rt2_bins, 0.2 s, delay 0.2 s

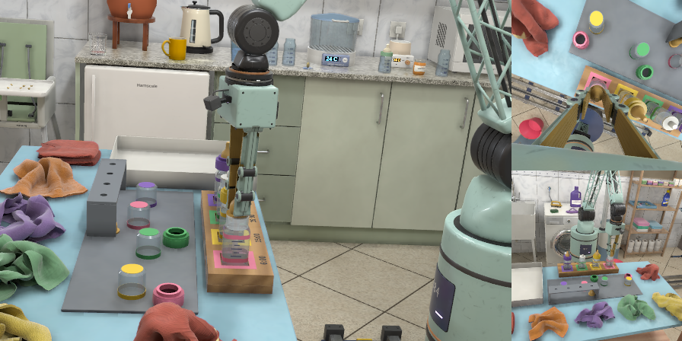R 620 90 173, 0 1 -100, 28 -96 -1, 32. Base. Camera 732 1453 683, -10 -95 -31, -99 8 8

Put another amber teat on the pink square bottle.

0 128 128 128 128 128 128 194 128 128 128
